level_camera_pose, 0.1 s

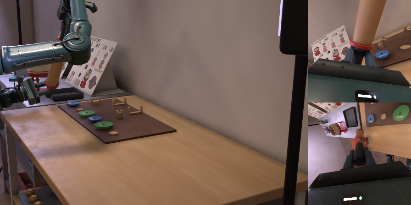R -349 151 1697, -33 78 54, 43 63 -65, 29. L -458 407 1875, 87 -19 46, 47 62 -63, 30. Base. Camera 508, 0 25 97, 100 0 0
R413538674467578554543563435029 L386602719587481546547562437030 B500500500

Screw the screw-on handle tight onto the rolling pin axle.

R413538674467578552501556417018 L386601719587480546548561437018
